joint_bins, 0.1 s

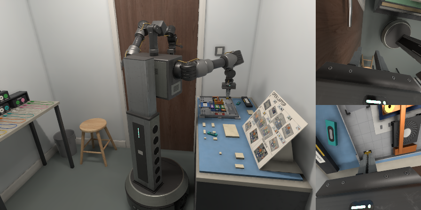R joints 99 33 -123 74 -65 14 -73, 607 -360 850, 2 0 -100, -42 91 -1, 3. L joints 133 15 -121 92 -71 41 94, 535 162 1124, 1 0 -100, -93 -37 -1, 38. Torso joints 698. Base. Camera -1061 -849 1509, 73 55 -40, 59 -81 -4

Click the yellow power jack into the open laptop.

127 127 128 126 129 128 128 16 128 128 128 127 128 128 127 87 128 128 128 128
